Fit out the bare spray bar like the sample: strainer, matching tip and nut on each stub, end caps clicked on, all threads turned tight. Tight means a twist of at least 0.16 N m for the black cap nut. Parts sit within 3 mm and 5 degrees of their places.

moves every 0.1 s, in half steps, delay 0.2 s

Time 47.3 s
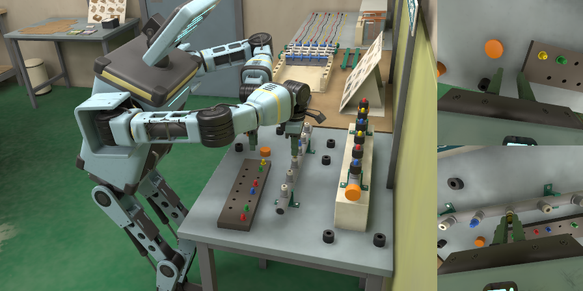C530 R551685552501600499471500404011e489631506 L520700593501600500471500404030e536628667

R500510500
hold
hold
R500500500500500500519
hold
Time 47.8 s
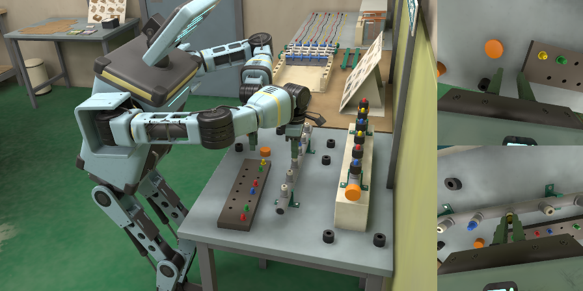C530 R551687552501600499471499404011e489632506 L520700593501600500471500404030e536628667

hold
hold
R500496500
R497476499
R487456494
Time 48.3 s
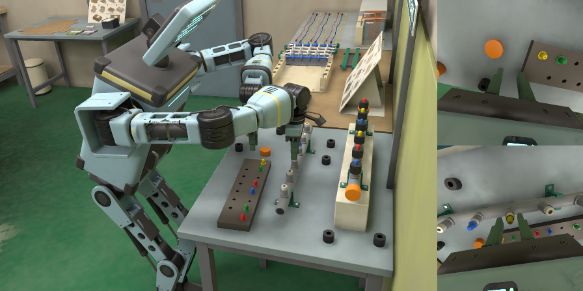C530 R551687552501600499471499404030e489632506 L520700593501600500471500404030e536628667

R457466479
R428492461 L501498496
R415516453e452496413 L507486477
R413528453 L516474454
R415538455 L525480435
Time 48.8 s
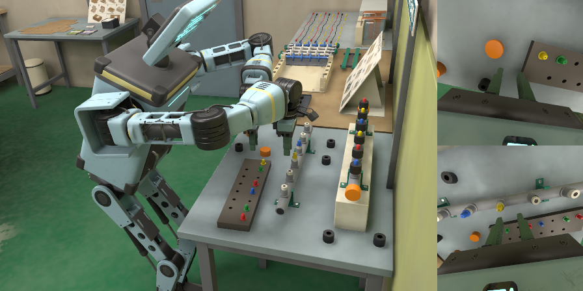C530 R540681546501600499471499404030e482628491 L520700593501600500471500404030e536627665

R418548458 L528498425
R428554463 L522516440e502508444
R441556469 L514526461e501508464
R457550479 L507520483
R473538488
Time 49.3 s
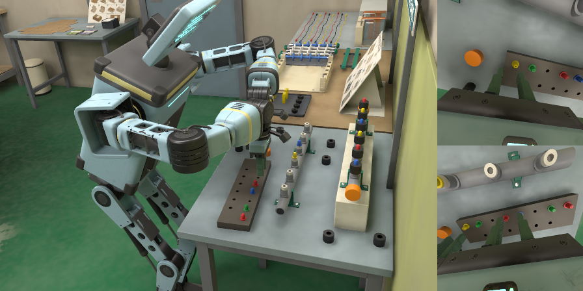C530 R518693535501600499471500404030e469633474 L526698576501600500471500404030e537628650

R487520494
R497506499
R500500500
hold
R500502500 L500502500
R500512500 L500510500
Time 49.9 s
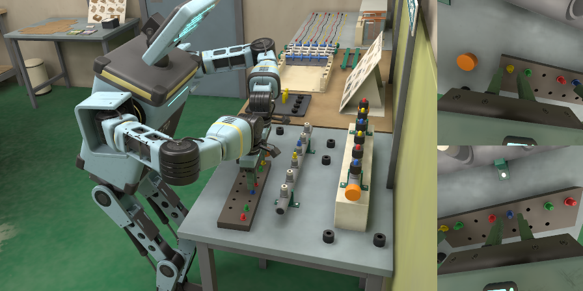C530 R513700532501600499471499404030e466636472 L526700575501600500471500404030e537628650

R500522500 L500522500
R500524500 L500524500
R500520500 L499520498
R500514500 L499514498
R500510500 L500510500
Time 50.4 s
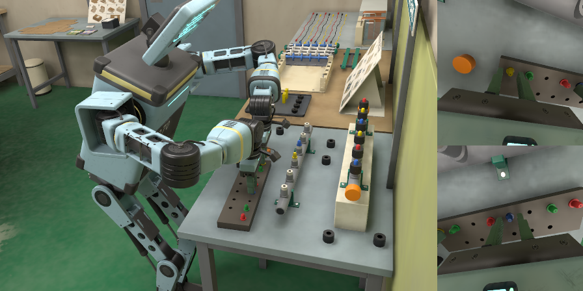C530 R513705532501600499471499404030e466639472 L526705575501600500471500404030e537631649

hold
hold
R500500500500500500478 L500500500500500500478
hold
hold
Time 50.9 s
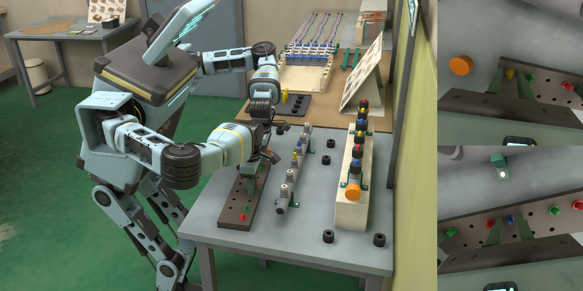C530 R513706532501600499471499404029e467639472 L526706575501600500471500404026e537632649

hold
hold
hold
R500472500 L503474501
R505444496 L508446504
R521424482 L527428510
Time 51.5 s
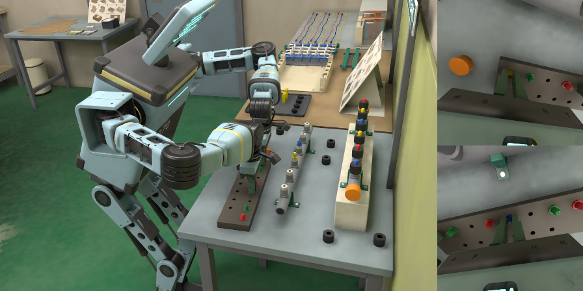C530 R513704532501600499471499404011e466638472 L527704575501600500471500404011e537631649

R538420468 L547426520
R554426454 L569432530e494464540
R562440445e504470507 L581446534
R565456442e508476510 L588458536
R564468445 L591464537
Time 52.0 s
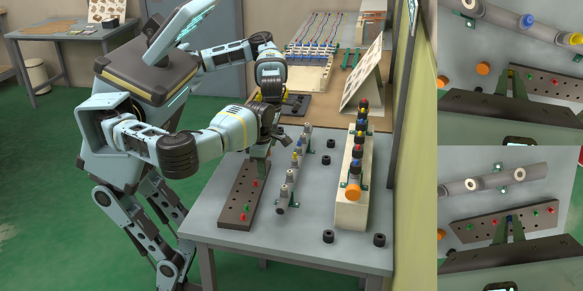C530 R524685523500600499471500404011e466630472 L541686581501600500471500404011e536622658

R551488456 L584476537
R536498469 L578486533
R520502483 L564498527
L544504519
L523504511
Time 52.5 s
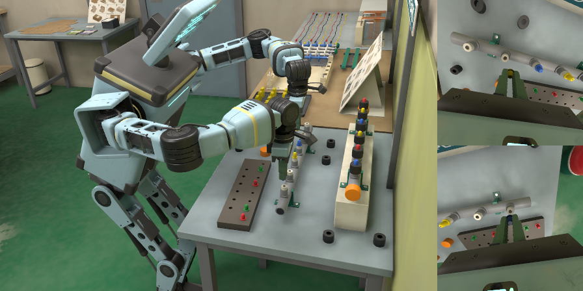C530 R536680512500600500471500404011e469628475 L563680590500600499471500404011e535623663

hold
hold
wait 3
R500502500 L499502498
R500506500 L499506498
R500510500 L499510498
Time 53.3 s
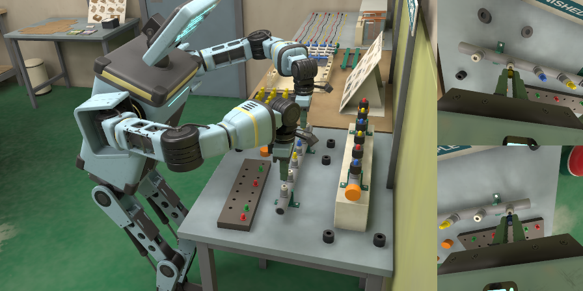C530 R536680512501600499471499404011e469628475 L566681592501600500471500404011e536623663

R500510500 L500512500
R500510500 L500512500
R500510500 L500512500
R500510500 L500510500
R500510500 L500510500
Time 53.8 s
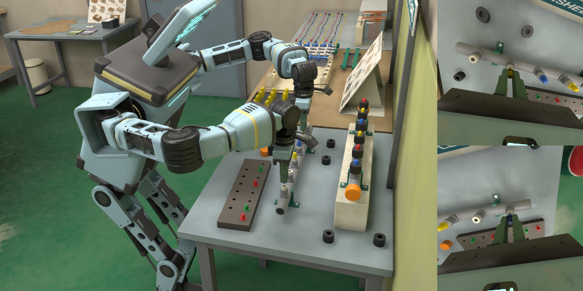C530 R537683512501600499471499404011e469630475 L565683591501600500471500404011e536625663

R500510500 L498512501
R498510501 L498512501
R498510501 L500508500
R500510500
hold
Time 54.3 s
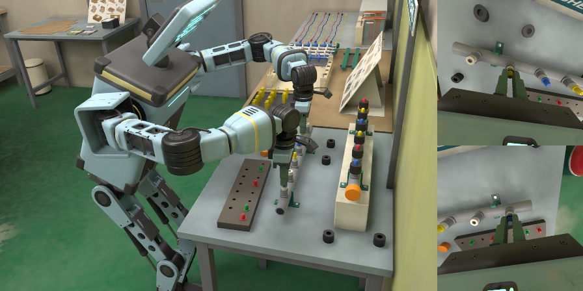C530 R536686512501600499471499404011e469631475 L565686591501600500471500404011e536626663

R501502502 L500500500
hold
hold
hold
R500500500500500500519 L500500500500500500519
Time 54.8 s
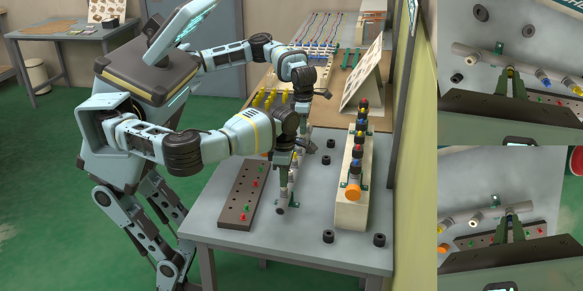C530 R536687512501600499471499404011e469631475 L565687591501600500471500404011e536626663

hold
hold
hold
L500498500
R495480497 L499480498
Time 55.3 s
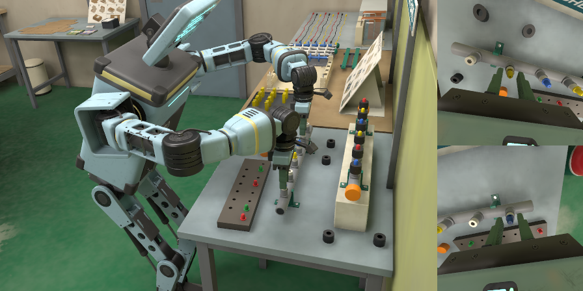C530 R536687512501600499471499404030e469631475 L565687591501600500471500404030e536626663

R487456494 L494456494e496474495
R456466483 L469460470e496470482
R420500470 L443482443e500484462
R403530461 L430506429e502494449
R407542462 L428512425
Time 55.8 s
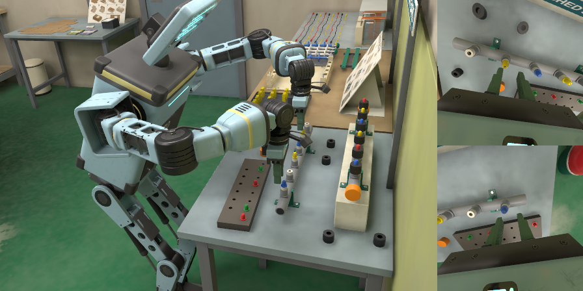C530 R527682509501600499471499404030e461629468 L559680585501600500471500404030e536622659

R416558469 L428524429
R428562476e437522469 L430524429
R447558482 L430528431
R466546486 L430532431
R483530493 L433538432
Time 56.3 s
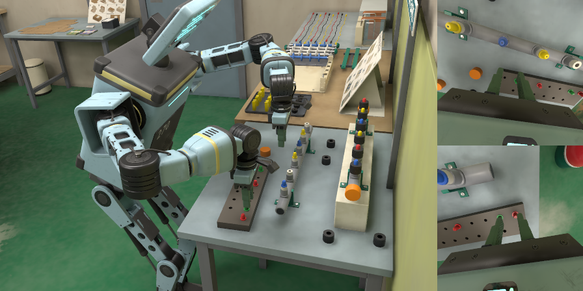C530 R506696501501600499471499404030e442635458 L539685565501600500471500404030e535623642

L433536432e485514429
L437538437e481512430
L443538443
R500498500 L455534454
L468530468
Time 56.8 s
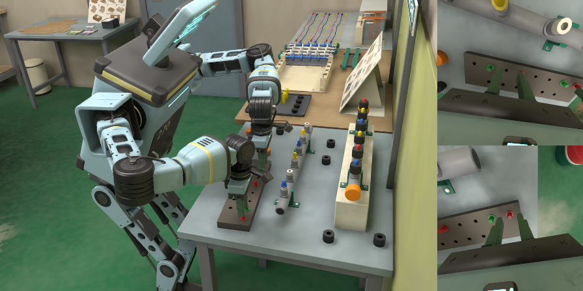C530 R504700500501600499471499404030e440637457 L521696547501600500471500404030e531627622

L484516482
L494506494
hold
hold
R500512500 L500512500
R500524500 L500524500
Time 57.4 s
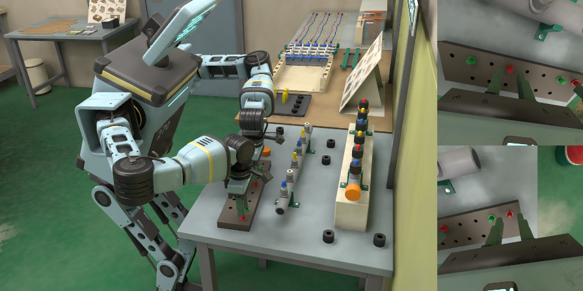C530 R504700500501600499471499404030e440637457 L517700543501600500471500404030e529630617

R501526502 L500526500
R500520500 L500520500
R500516500 L500514500
R500510500 L500508500
L500504500
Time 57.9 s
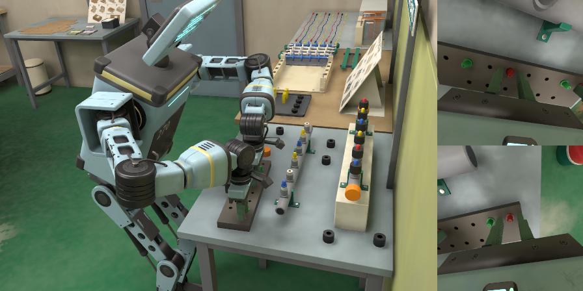C530 R504705500501600499471499404030e441640457 L517705543501600500471500404030e529634617

hold
R500500500500500500478 L498500501500500500478
hold
L500500500
hold
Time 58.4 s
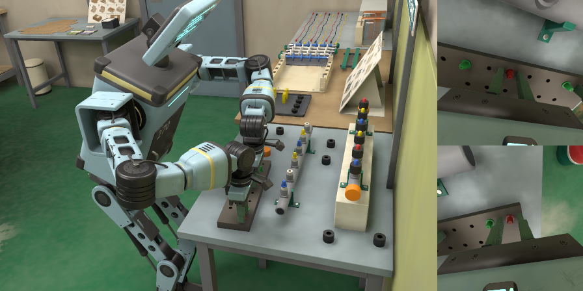C530 R504706500501600499471499404030e441640457 L516706543501600500471500404013e529634617

hold
hold
hold
hold
hold
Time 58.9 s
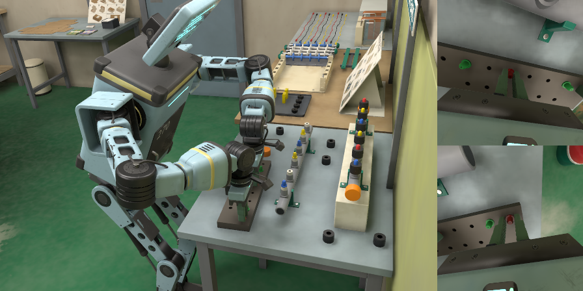C530 R504706500501600499471499404011e441640457 L517706543501600500471500404011e529634617

hold
R500476500 L501472502
R505448503e503474501 L504444505e501462510
R523432518e525466511 L517426520
R541430533e547468522 L532424540
R558438546e563470531 L549432557
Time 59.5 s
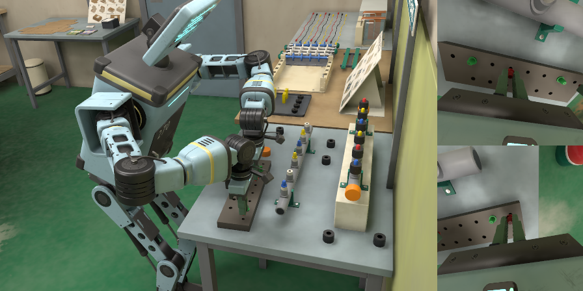C530 R506697501501600499471500404011e443635458 L518696544501600500471500404011e529628620

R567448554 L556446568
R572458556 L561462574
R572466558 L563468576
R573474560 L564476578
R575478559 L565480580e507494578
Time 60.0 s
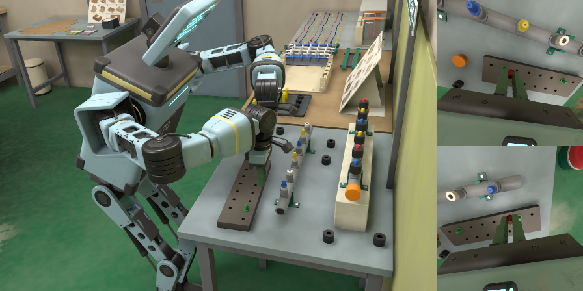C530 R523683516500600499471499404011e462629469 L533682563501600499471500404011e534621640

R572486556 L565486581e503494577
R566494552 L565490581e500498574
R551502540 L565494581e498502568
R534506526 L567496581e496504565
R517504513 L567498579
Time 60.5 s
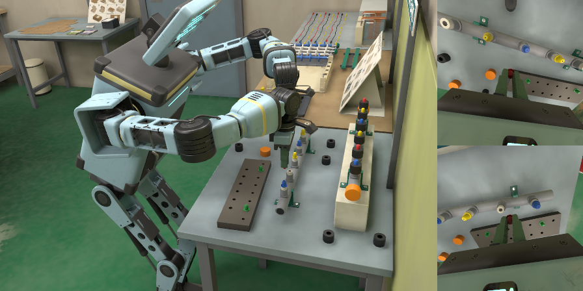C530 R542680530500600499471499404011e479628486 L551678585501600499471500404011e535620661

L565500580
L562508576
L555512568
L544512555e494508527
L532510538e496504518
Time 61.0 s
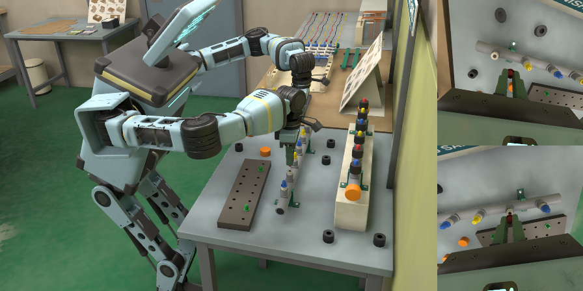C530 R544680532501600499471499404011e480628489 L568679606501600499471500404011e533624675

L517506520e497500509
hold
hold
hold
hold
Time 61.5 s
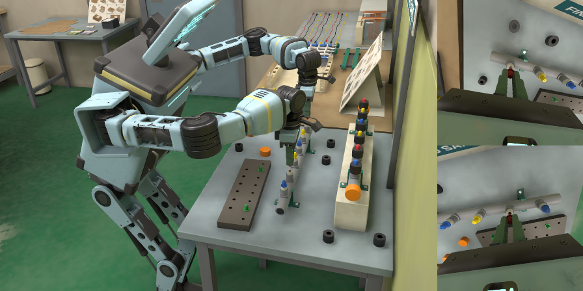C530 R544681532501600499471499404011e480628489 L573681612501600500471500404011e533624678

hold
R500502500 L499502498
R500506500 L499506498
R500510500 L500510500
R501510502 L498512501
R501510502 L498512501
R500510500 L500512500
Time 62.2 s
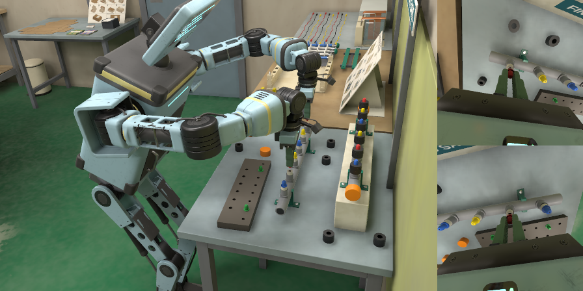C530 R544682532501600499471499404011e480629489 L573683611501600500471500404011e533625678

R500510500 L500510500
R500510500 L500510500
R500510500 L500510500
R500508500 L500512500
R500508500 L500510500
